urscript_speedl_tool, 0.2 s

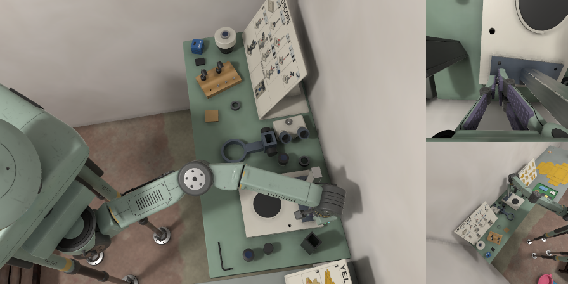R 213 1245 301, -1 100 9, -25 -9 96, 4. Base. Camera 1295, -9 90 42, 100 10 0

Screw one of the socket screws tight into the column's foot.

speedl(in_tool([0.001, -0.001, 0.002, 0.00, 0.02, 0.56]), a=5)
rq_move(221)
set_base([0.000, 0.000, 0.00])
